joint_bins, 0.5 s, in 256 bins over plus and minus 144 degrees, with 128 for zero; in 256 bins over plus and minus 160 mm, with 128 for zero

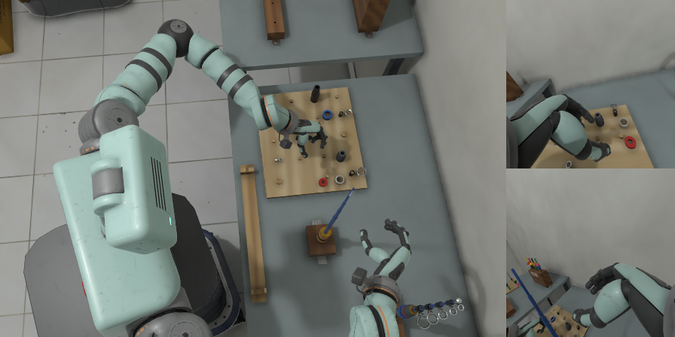R joints 80 97 -54 121 114 -30 80, 516 -174 411, 4 87 -50, 100 -5 -1, 38, tips 13 14 104, 18 65 105, 3 65 106. L joints 66 62 -67 114 51 -59 116, 554 118 126, 7 -47 -88, -99 -13 -1, 26, tips 13 -10 105, 13 -62 105, 5 -37 61. Torso joints 178. Base. Camera 225 -274 1305, 12 32 -94, 93 -37 0

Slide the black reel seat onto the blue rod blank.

128 128 128 128 128 128 128 119 128 128 128 128 128 128 128 128 128 124 135 131 126 126 126 139 75 128 126 128 128 128 128 128 128 128 128 128 128 128
